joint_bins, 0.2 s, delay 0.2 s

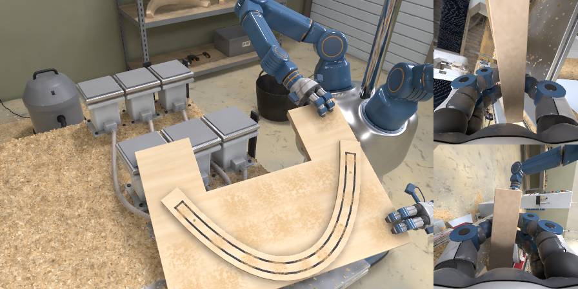R joints 37 52 67 127 -6 24 -61, 331 104 271, -18 88 -44, 18 47 86, 19, tips 0 -22 116, 13 21 116, -18 19 115. L joints 60 40 -11 118 -87 -78 29, 375 442 123, 93 -31 -19, -29 -34 -90, 19, tips 0 28 117, 15 -15 114, -15 -14 114. Torso joints 58. Camera 1101 742 855, -42 -68 -60, -85 53 1

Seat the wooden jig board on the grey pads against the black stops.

140 146 131 131 121 126 112 10 128 128 128 128 128 128 128 128 128 124 114 128 131 128 131 121 9 128 128 128 128 128 128 128 128 128 128
